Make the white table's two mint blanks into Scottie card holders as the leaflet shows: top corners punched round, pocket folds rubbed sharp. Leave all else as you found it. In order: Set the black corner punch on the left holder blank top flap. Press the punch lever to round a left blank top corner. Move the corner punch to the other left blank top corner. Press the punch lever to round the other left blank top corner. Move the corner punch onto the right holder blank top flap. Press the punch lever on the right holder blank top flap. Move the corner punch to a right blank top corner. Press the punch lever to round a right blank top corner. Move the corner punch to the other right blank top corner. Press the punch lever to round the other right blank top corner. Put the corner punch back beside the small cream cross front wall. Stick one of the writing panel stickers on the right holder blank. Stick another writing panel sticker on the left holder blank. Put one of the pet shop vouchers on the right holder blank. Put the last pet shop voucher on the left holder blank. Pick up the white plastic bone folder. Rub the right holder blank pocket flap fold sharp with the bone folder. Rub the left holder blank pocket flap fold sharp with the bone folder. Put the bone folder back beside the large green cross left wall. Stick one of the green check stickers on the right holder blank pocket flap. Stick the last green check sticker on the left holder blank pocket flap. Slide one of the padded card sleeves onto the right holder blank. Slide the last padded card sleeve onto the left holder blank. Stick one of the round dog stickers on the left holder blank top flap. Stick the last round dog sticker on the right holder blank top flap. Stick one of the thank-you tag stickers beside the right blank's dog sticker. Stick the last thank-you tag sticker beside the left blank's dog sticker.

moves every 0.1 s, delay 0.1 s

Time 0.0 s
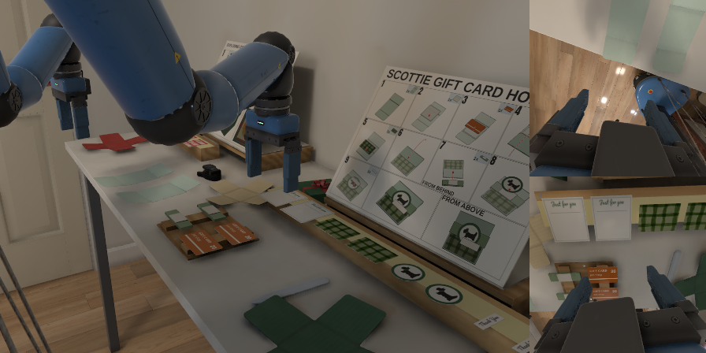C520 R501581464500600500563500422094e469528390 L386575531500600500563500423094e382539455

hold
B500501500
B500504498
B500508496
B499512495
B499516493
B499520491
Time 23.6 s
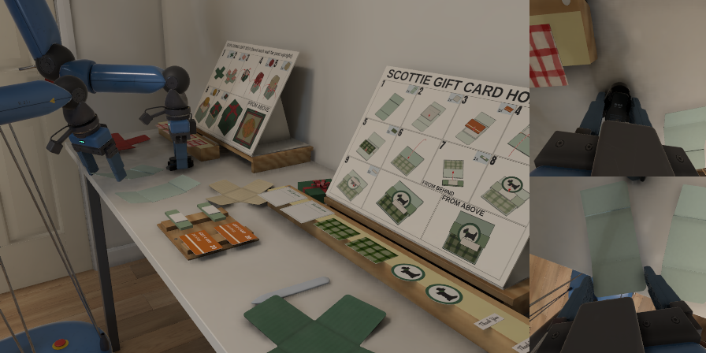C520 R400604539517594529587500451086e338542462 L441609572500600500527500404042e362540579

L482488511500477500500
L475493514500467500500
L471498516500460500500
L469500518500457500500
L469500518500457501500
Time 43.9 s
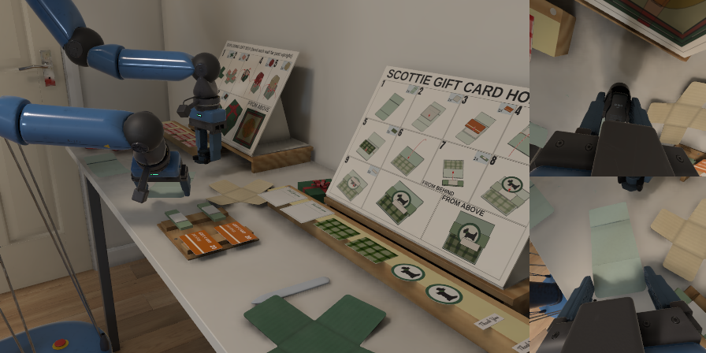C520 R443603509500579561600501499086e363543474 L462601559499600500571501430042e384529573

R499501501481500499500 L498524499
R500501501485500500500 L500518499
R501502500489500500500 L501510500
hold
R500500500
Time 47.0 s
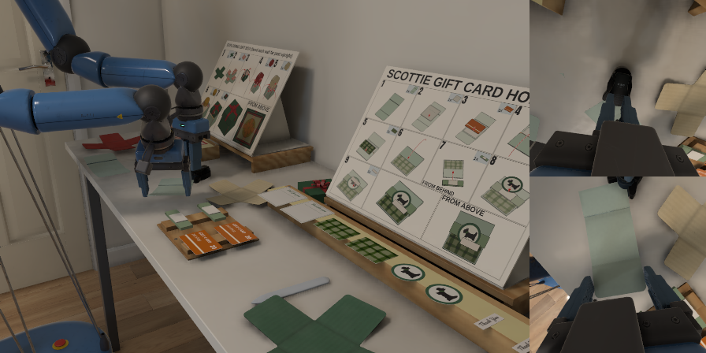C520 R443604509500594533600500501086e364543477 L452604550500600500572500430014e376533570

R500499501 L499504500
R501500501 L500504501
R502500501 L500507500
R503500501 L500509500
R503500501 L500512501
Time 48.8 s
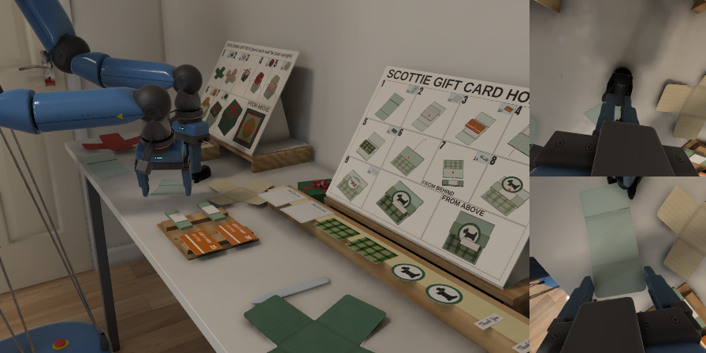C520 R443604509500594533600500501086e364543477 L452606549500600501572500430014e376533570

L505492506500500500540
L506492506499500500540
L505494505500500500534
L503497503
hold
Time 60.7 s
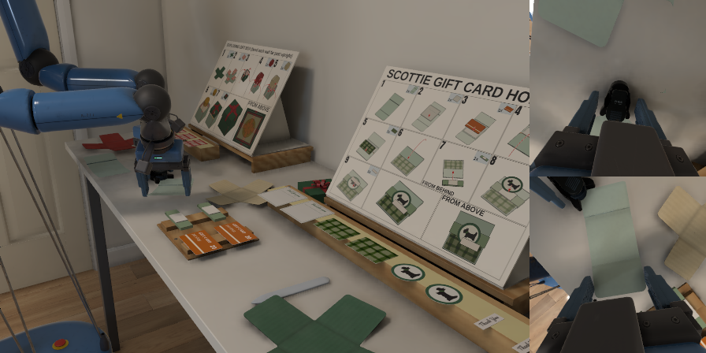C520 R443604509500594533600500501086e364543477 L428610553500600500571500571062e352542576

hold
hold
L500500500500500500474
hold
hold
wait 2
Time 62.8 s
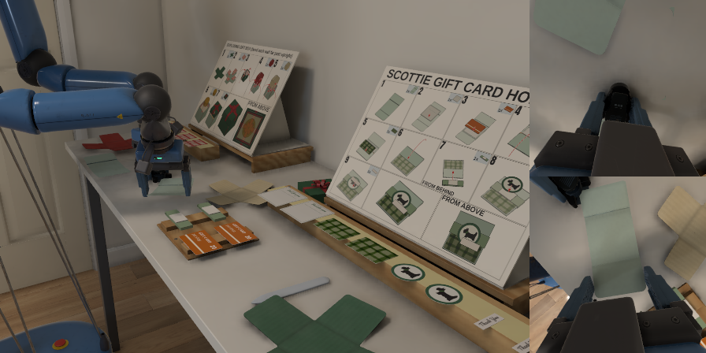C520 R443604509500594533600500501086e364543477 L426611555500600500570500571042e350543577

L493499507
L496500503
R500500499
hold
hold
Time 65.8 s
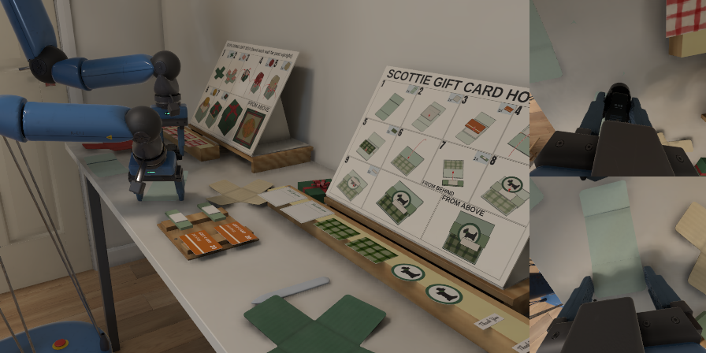C520 R437610517500587550600500500086e360543476 L438599562499600500600501506042e360540577

L530502508500542500500
L529502508500540500500
L524502507500532499500
L516501505500522499500
L508500502500512500500
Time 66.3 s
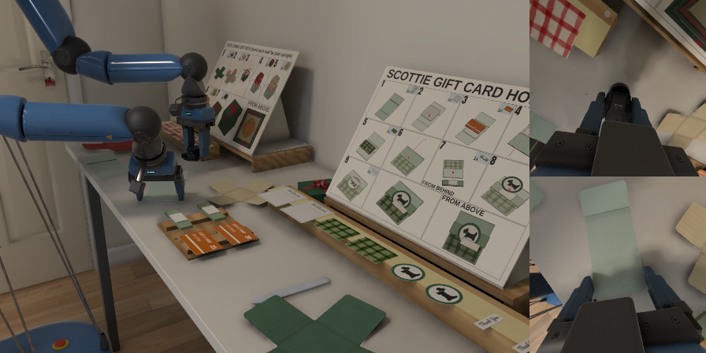C520 R437610517500587550600500500086e360543476 L453601567499600500581500441042e375534577

hold
L499499500
hold
hold
hold
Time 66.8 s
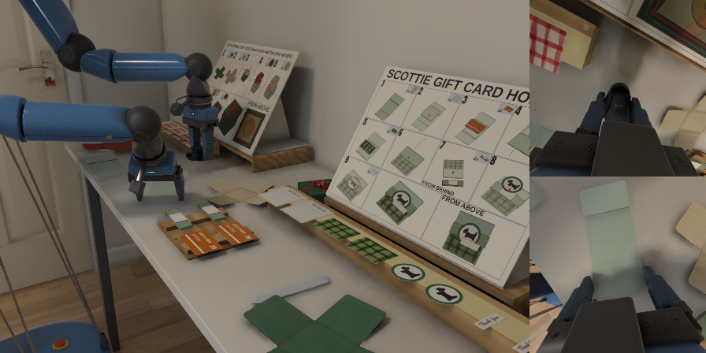C520 R437610517500587550600500500086e360543476 L456601568500600500571500430042e377533577

R500497500498500500500 L500507500
R500494501495500500500 L499515499
R500491502491500500500 L499520499
R500489502489500500500 L500520500
R500490501491500500500 L500515500
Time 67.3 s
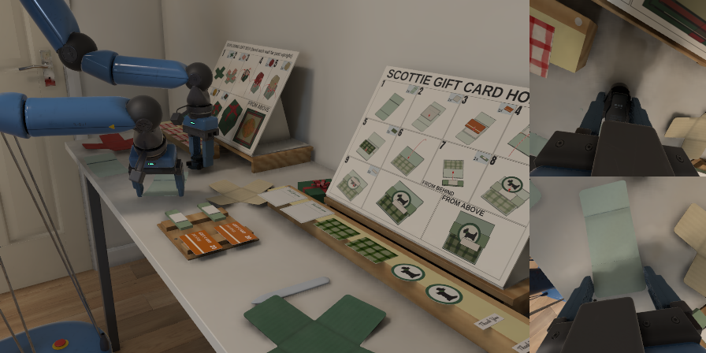C520 R437607518500591541600500500086e360543477 L456608567499600500571500430042e378533576

R500492501494500500500 L500508500
R500496500497500500500
R500499500 L499501500
hold
hold
L496501498
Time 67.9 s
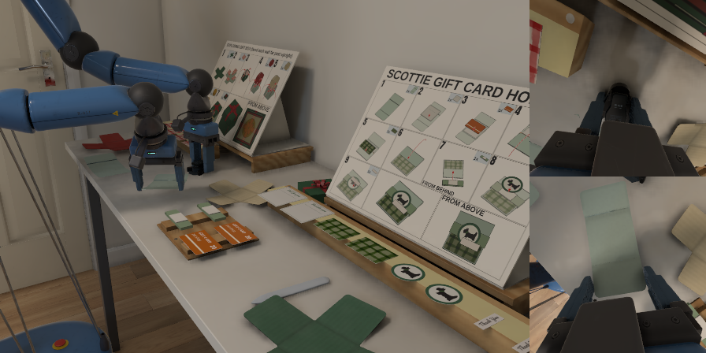C520 R438604518500594534600500500086e361543478 L456611567500600500571500430042e380532576

L493501495
L491501492
L489501490
L489501490
L491501491
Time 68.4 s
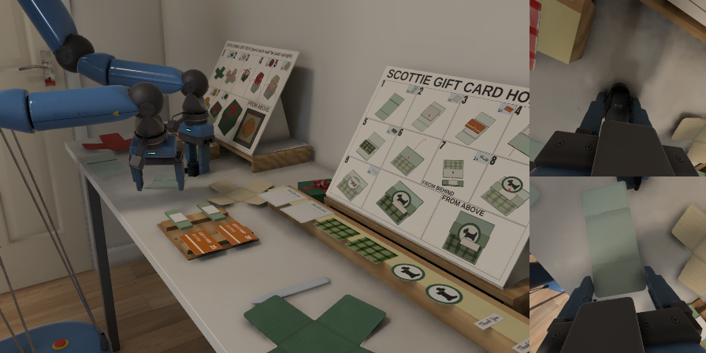C520 R438604518500594534600500500086e361543478 L453611564500600500571500430042e376534576

L494501494
L496501497500499500512
L498501498
L499502498500500500500
hold
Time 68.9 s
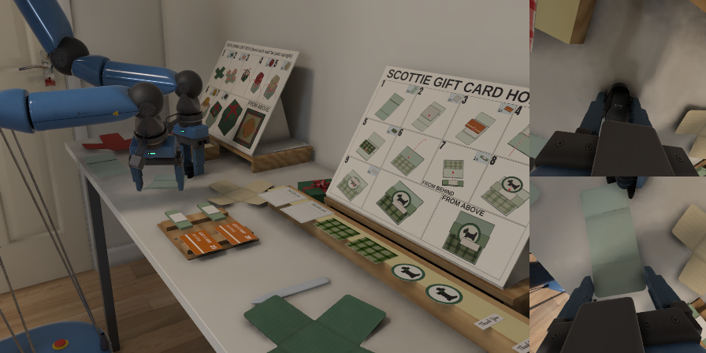C520 R437604518500594533600500500086e361543478 L450611562500600500572500430042e373535575

hold
L500499500
hold
hold
L499492500
L498484499500500500460
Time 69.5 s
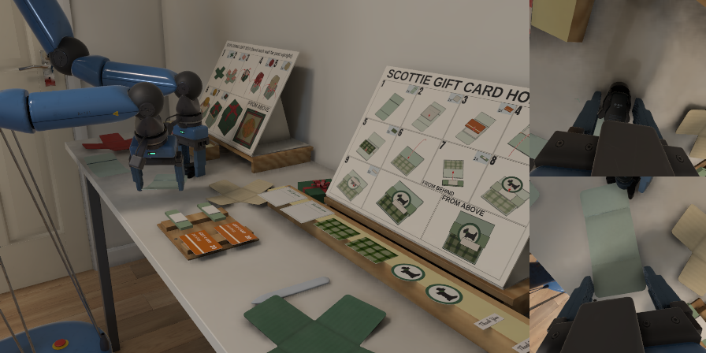C520 R438604518500594534600500500086e361543478 L450611561500600500572500430054e373535575

L497482497
L495483495
L495489494
L496496495
L496501497
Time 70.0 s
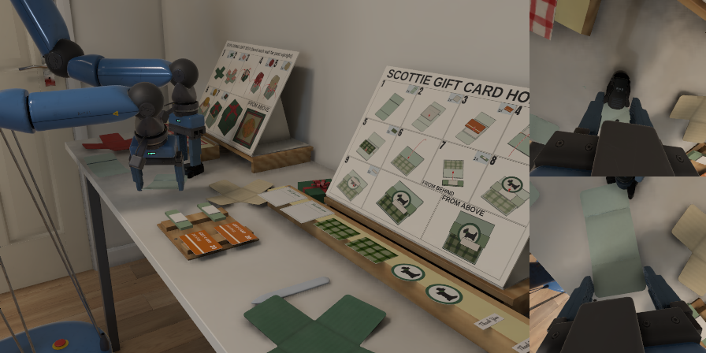C520 R438604518500594534600500500086e361543478 L448603559500600500572500430037e370537575

L497504498
L499506498
L499506499
L500503500
L500503500
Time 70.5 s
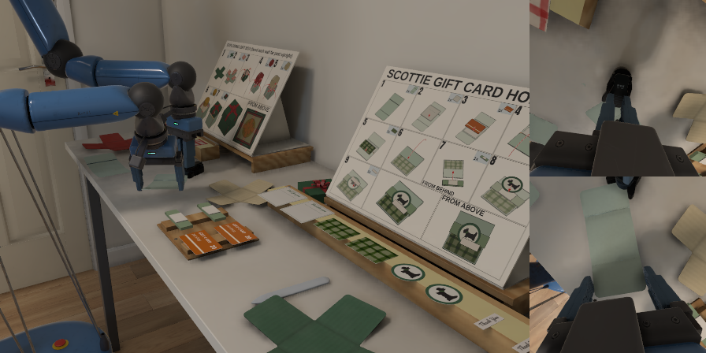C520 R438604518500594534600500500086e361543478 L447605558500600500572500430014e369537574

L500505500
R501500501 L500506500
L500506500
hold
hold
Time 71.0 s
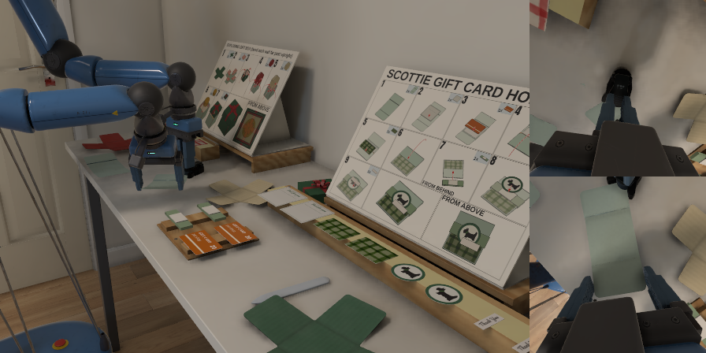C520 R437604518500594534600500500086e361543478 L447605558500600500572500430014e369537574

L500506500
R502501501
R503501501
R504500501
R503500501500500500500 L500507500
R503500501 L500508500
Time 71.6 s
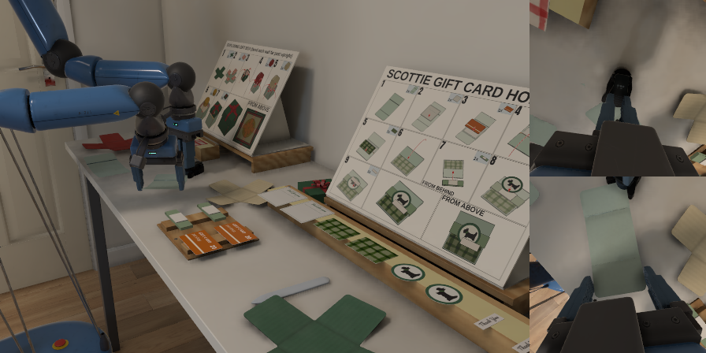C520 R438604518500594533600500501086e361543478 L447606558500600500572500430014e369537574

L500510500
R504501501 L500512500
L500514500
R505501502 L500516500
L500517500
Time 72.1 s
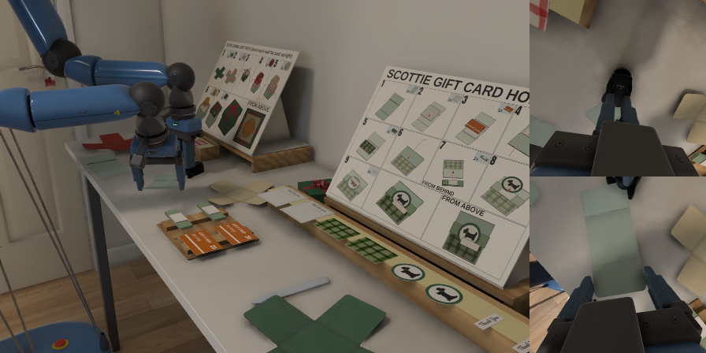C520 R438604518500594533600500501086e362543478 L447606558501600501572500430014e370537574

hold
hold
R504501501 L499515500
R503501501 L499512500
R501501501 L499509500
R500501500 L500505500
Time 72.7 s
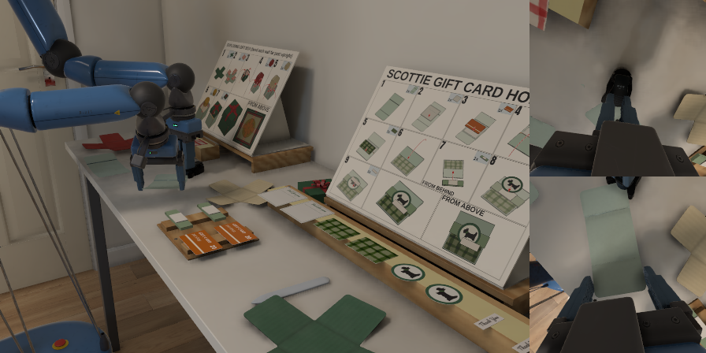C520 R438604518499594533600500501086e362543478 L447606558501600501572500430014e370537574

R499500500 L500501501
R498500500 L500496501499500501540
L502494503499500500540
L505492506499500500540
L506492507500500500540
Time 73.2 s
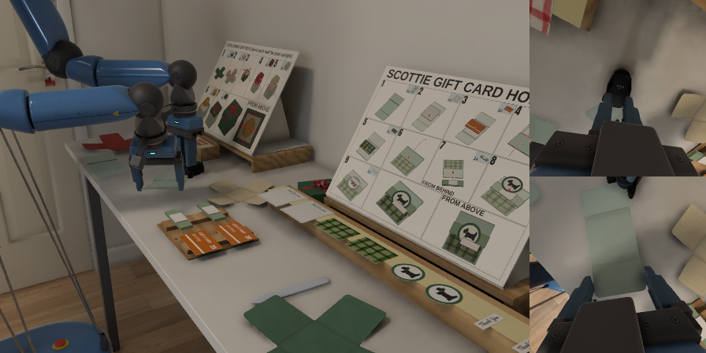C520 R438604518500594533600500500086e360543478 L448604559500600500572500430028e369537574

L505494505500500500526
L503498503
hold
L500500500
hold
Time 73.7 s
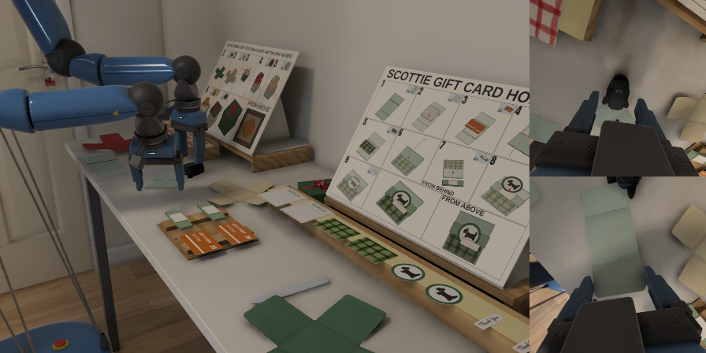C520 R437604518500594533600500500086e360543478 L450602561500600500572500430062e371536575

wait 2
L501504501500501500500
L502509502500502500500
L501515502
L501518501
L501515500
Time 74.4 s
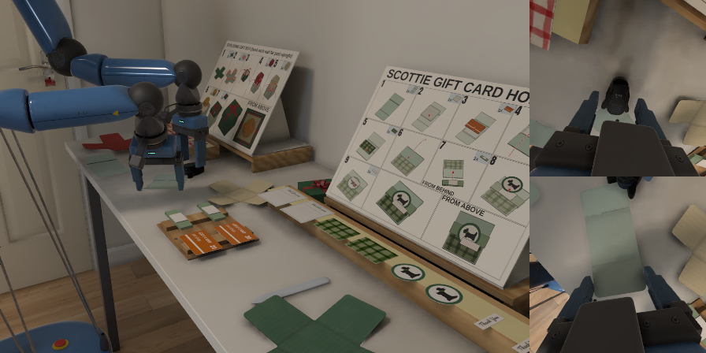C520 R437604518500594533600500500086e360543478 L450605562500600500571500429062e372536575

L500510500
L500505500
L500502500
hold
L500500500500501500475
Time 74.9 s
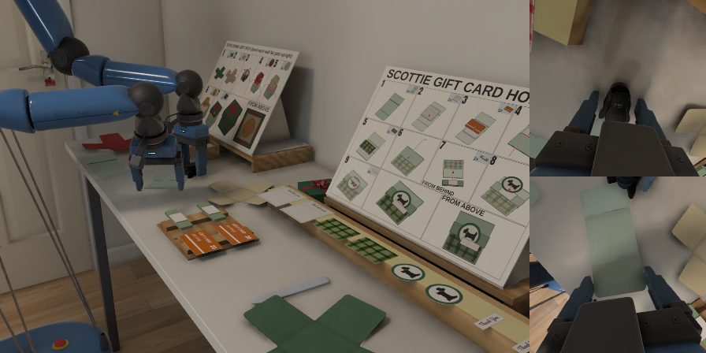C520 R437604518500594533600500500086e361543478 L450611562500600500571500429062e373535575

hold
hold
hold
hold
hold
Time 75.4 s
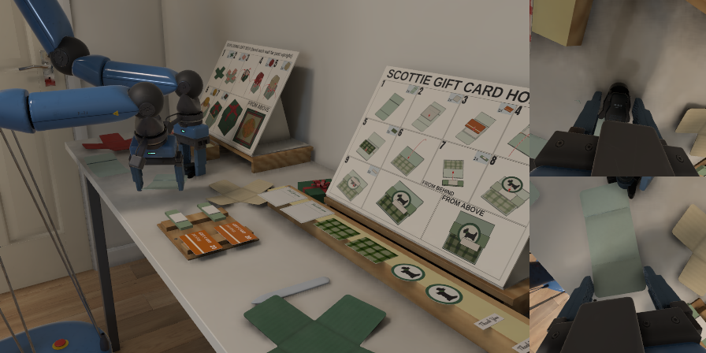C520 R437604518500594533600500500086e361543478 L450611562500600500570500429053e373535575

hold
hold
L499500500500499500492
hold
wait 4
L502500503
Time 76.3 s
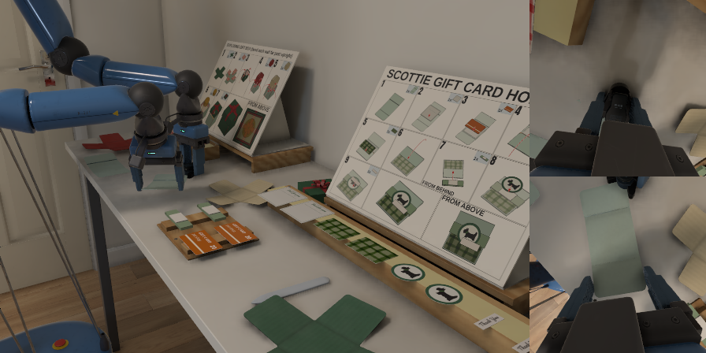C520 R437604518500594533600500500086e361543478 L450611562500600500571500429042e373535575

L506499506
L509499509
L511499511500499500500
L510499510
L507499507
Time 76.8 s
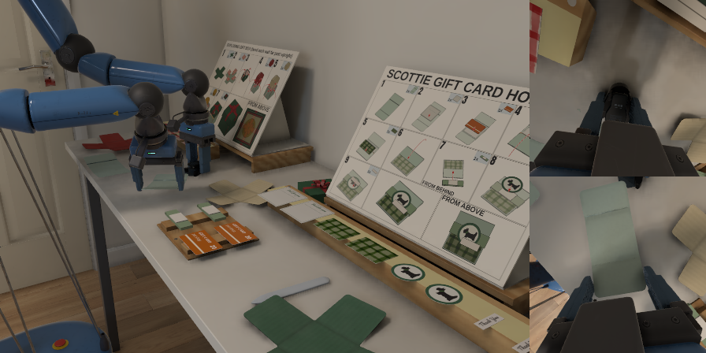C520 R438604518500594533600500500086e361543478 L454611566500600499571500430042e377533576

L503499504
hold
hold
hold
hold
R500502500502500500500 L500493500
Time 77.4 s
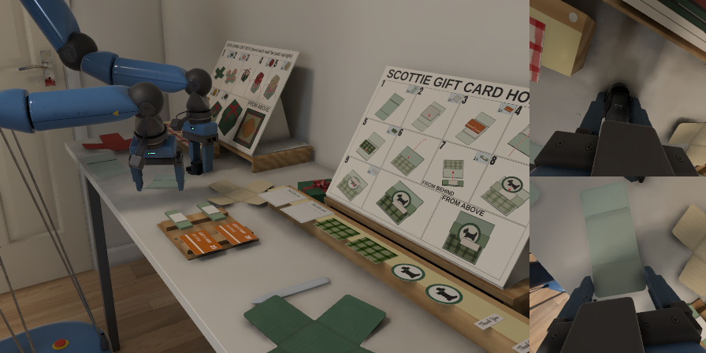C520 R437604518500594533600500500086e361543478 L456611567500600500571500430042e379532576

R500505499505500500500 L500486500
R500509499509500500500 L500477500
R500511499511499500500 L500472500
R500509498510499500500 L500475500
R500506499507500500510 L499483500
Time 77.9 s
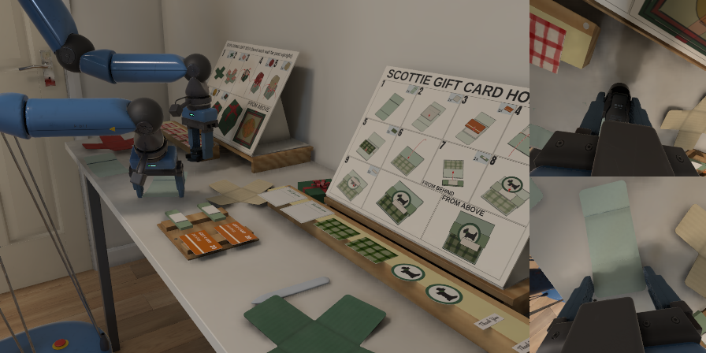C520 R437609518499589546600500502086e360543477 L456600567500600500571499430042e377534577

L500492500
L500498500
hold
hold
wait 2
R500491499 L501499498500507500500
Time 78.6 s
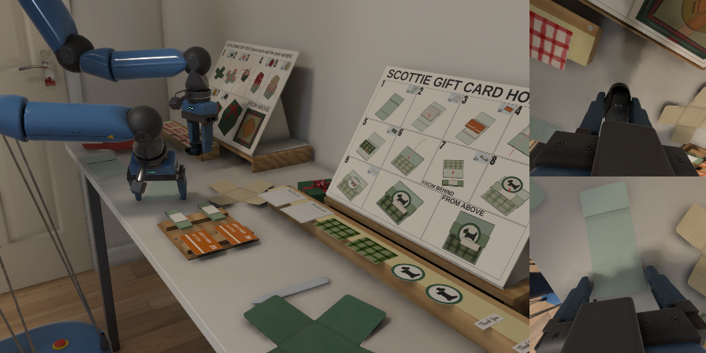C520 R438610517499587550600500501094e360543476 L456597567500600500571500430042e377534577

R500484499 L502499495500517500500
R500488500 L504499492500527500500
L505500491500535500500
L506499490500538500500
L506499490500538500500
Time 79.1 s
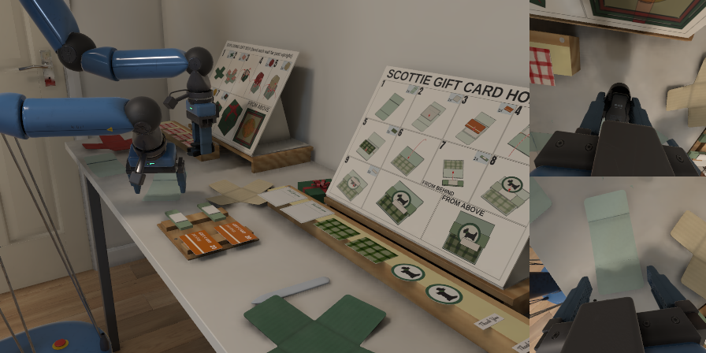C520 R437605517499587550600500501094e360543476 L457597564500600500539500408042e379532575

L506499490500538499500
L506499490500538499500
L505499490500538500500
L505500490500538500500
L506500490500538500500
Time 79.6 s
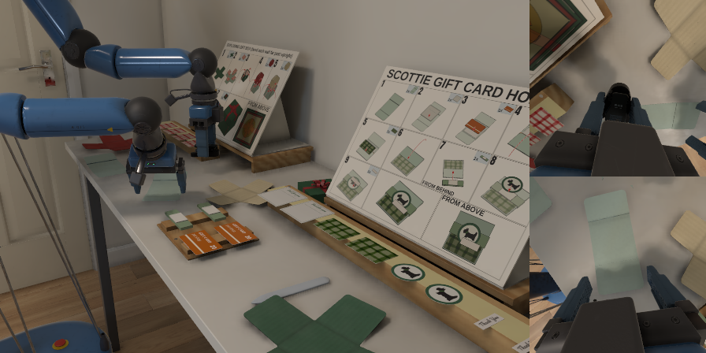C520 R438605517499587550600500501094e360543476 L460597559500600500474500403042e382530573

L506501490500537500500
L504508491500531500500
L503516493500524500500
L502525497500514500500
L501527499
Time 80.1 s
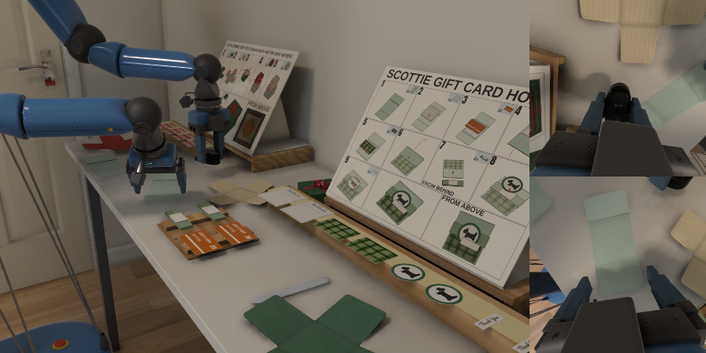C520 R438605517499587550600500501094e360543476 L463601554499600500418500443042e387527570

L499521500
L500512500500500499514
hold
hold
L499500500
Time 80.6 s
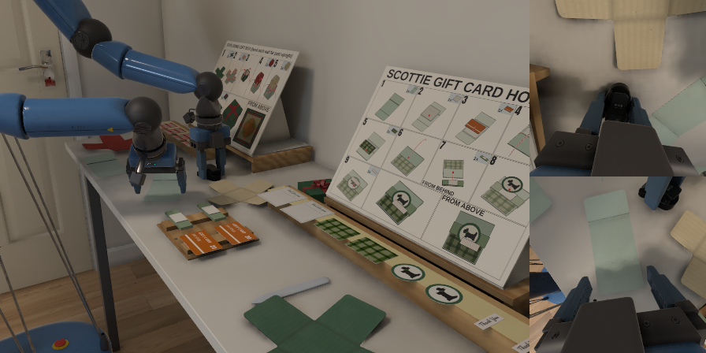C520 R438605517499587550600500501094e360543476 L464611554500600500416500446042e391524569

hold
hold
hold
hold
R507488496504507503460 L500484500
R515477492508516507460 L500471500
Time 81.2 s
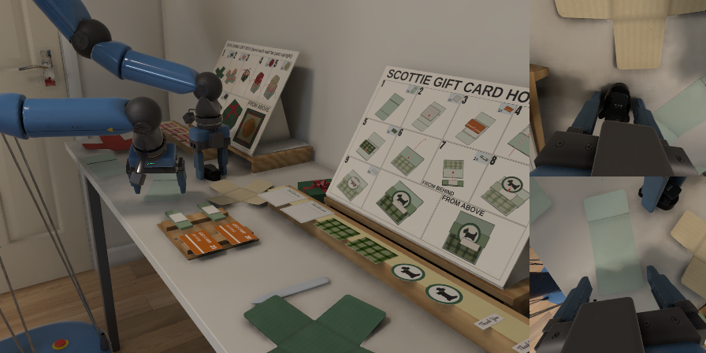C520 R438605517499587550600500501094e360543476 L463611554500600500416500446056e390524569

R523472489512524510460 L499479500
R528473486514530513500
R531479484516532514460 L500500500
R533487484516533514465
R532491484516533515500
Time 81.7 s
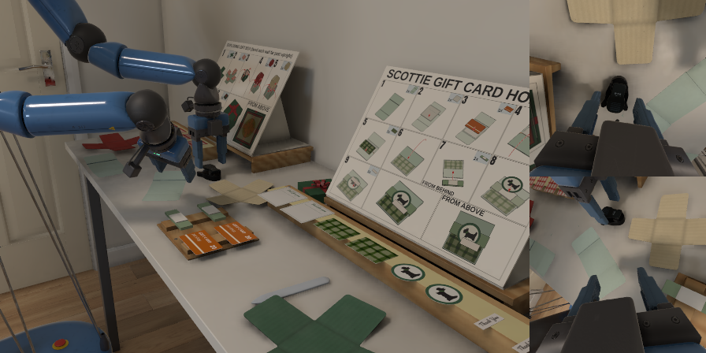C520 R451592511511574567588525459057e365543474 L463603554500600500416500446056e387526570

R532491484516533515500
R532491484516534514500
R531492484516534514500
R531493484516533514500
R531494484515533514500
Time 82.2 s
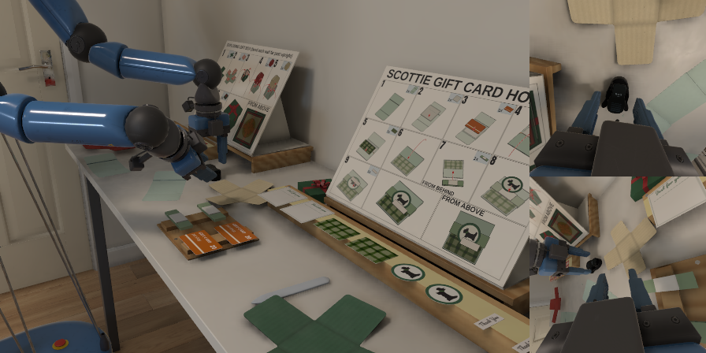C520 R467588502535560572543558431037e368542472 L464603554500600500416500446056e387526570

R532496484515534514500
R532499484516533514500
R531505484516533514500
R530512484515533514500
R524517487512527511500
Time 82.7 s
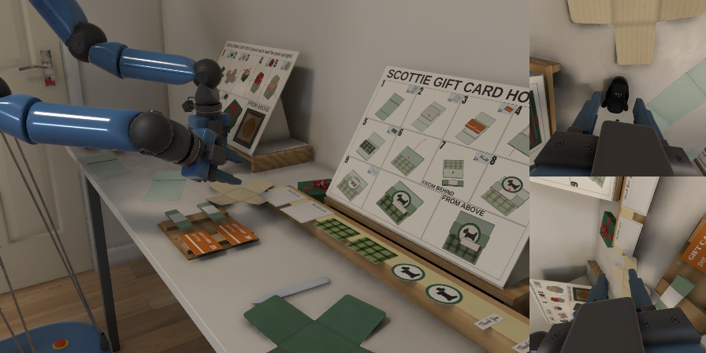C520 R486587492564553556476583450037e371541471 L463603554500600500416500446056e387526570

R518518491509519508500
R509512496504510504500
R502504499501503501500
hold
hold
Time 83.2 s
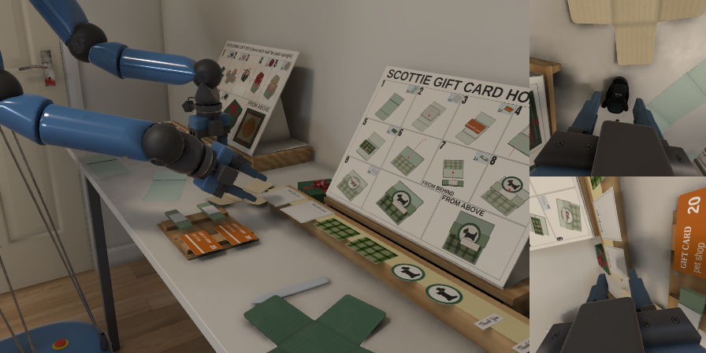C520 R495594488572554543453584473037e375540472 L464603554500600500416500446056e387526570

R500499501499500500500
hold
R503502502
R509507506
R514511510
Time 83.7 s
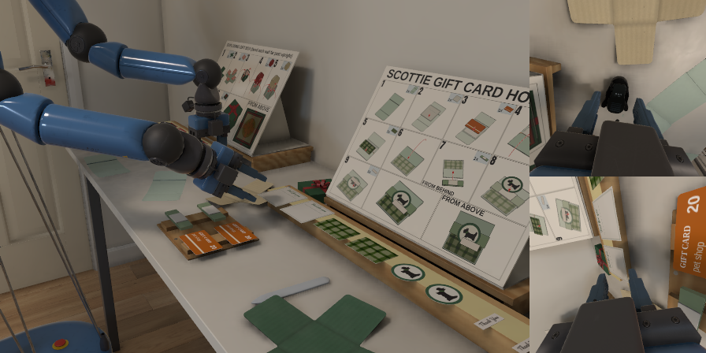C520 R495594488572554542453584473037e376540472 L463603554500600500416500446056e387526570

R518513511
R517513511
R513510508
R508505504
R503501502
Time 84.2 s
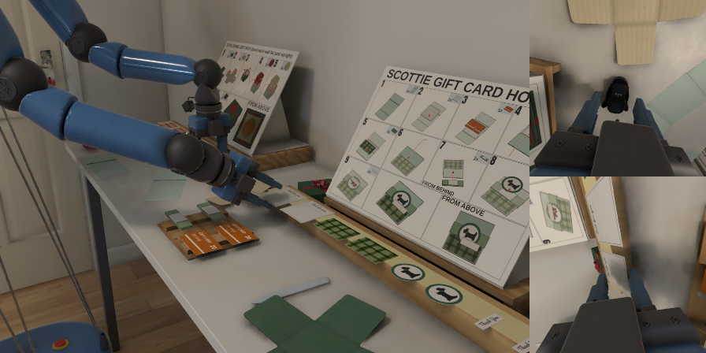C520 R504600494572554542453584473037e388535473 L464603554500600500416500446056e387526570

hold
hold
R499500500500500500464
hold
hold
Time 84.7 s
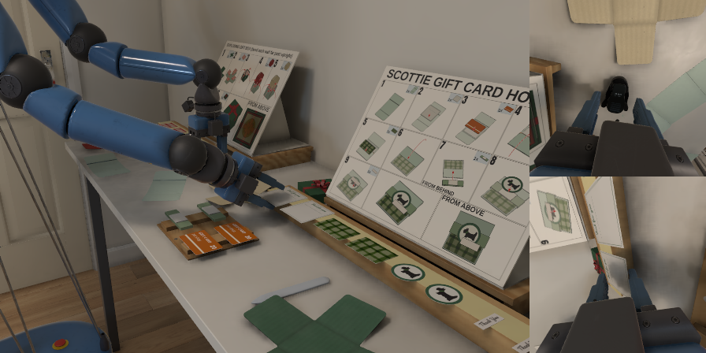C520 R504601494572554542453584472037e389535473 L463603554500600500416500446056e387526570

hold
hold
hold
hold
hold
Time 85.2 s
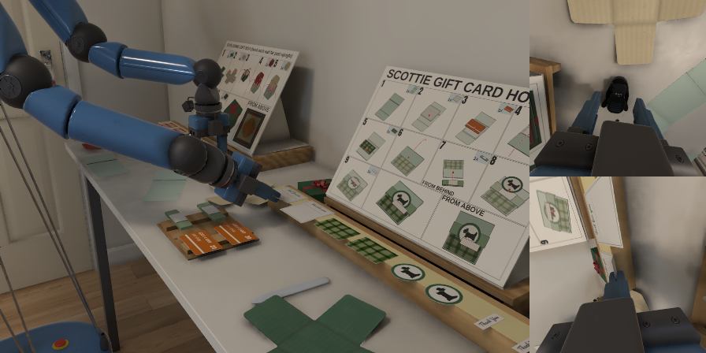C520 R504601494572554542453584472000e389535473 L463603554500600500416500446056e387526570

R500496500 L494493498500493500460
R499491499 L487488494500485500460
R497483498 L478488490500477500460
R491477499500498500500 L472490488500471500500
R478476508500492500500 L469494487500467500500
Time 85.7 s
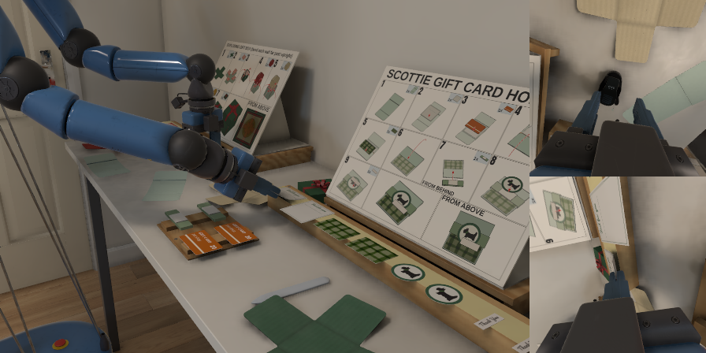C520 R504597494572555542453584472000e387536473 L458599551500600500429500429056e381531570

R463482518500485500500 L468498486500466500460
R450491527500478499500 L468501486500466501472
R443497535501473499500 L471501487499468501500
R439500538501471500500 L477500490499474500500
R438500538501470500500 L484499493500482500500
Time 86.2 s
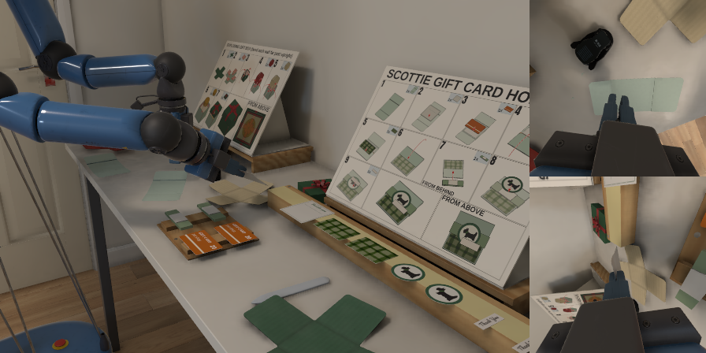C520 R485590503559555559462584461000e371541473 L443598545500600500479500402008e366538570

R438500538501470500500 L492500497500491501500
R439502538501470500500 L498500499
R443510535501472500500
R449518531501475500500
R461523524501482500500
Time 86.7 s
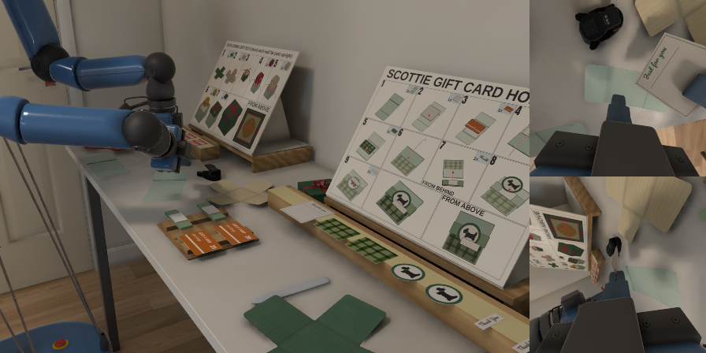C520 R452590523520554582488584447000e362543475 L437598542500600500502500400000e363539571

R475523515501488500500
R488515507
R497505502500498500500
hold
hold
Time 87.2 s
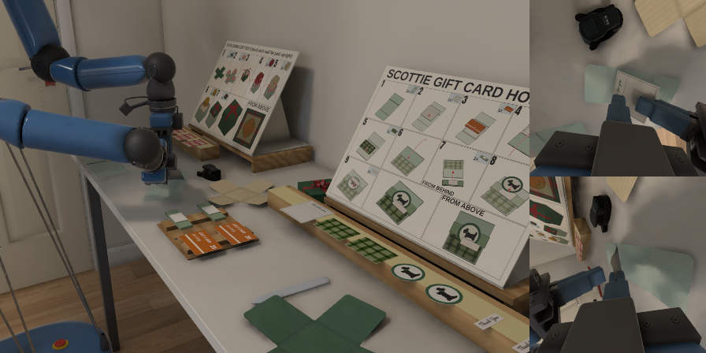C520 R437600532499553585501585447000e362543476 L437598542500600500501500400000e363539571

R499505500 L499505500
R499511500500499500500 L499512501500499499500
R500516501 L499519501
R500517501 L499523501500499500500
R499513500500499501500 L500522501
